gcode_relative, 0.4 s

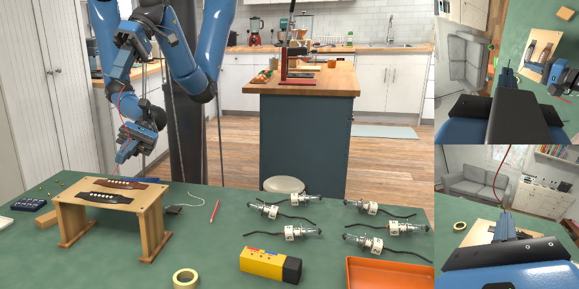R 582 30 1031, 99 -5 -15, 1 -92 40, 0. L 553 32 1221, 63 -25 -74, -75 3 -65, 1. Base. Camera 1351 414 1350, -92 -18 -34, -18 98 -3

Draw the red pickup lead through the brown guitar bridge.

T1 G91 G1 X-5.7 Y2.6 Z-3.8 A7.4 B13.0 C0.9 S0.0
T2 G91 G1 X29.1 Y-8.6 Z-18.7 A-3.1 B6.8 C-3.4 S0.0
